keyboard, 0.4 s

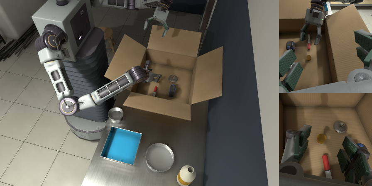R 103 968 860, 47 67 58, 78 -1 -62, 68. L 97 774 1038, -34 59 -73, -94 -30 19, 112. Camera 1997, 1 80 59, 100 -1 0

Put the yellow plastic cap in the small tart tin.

R> d14 f22 w15 k2 q1 j2
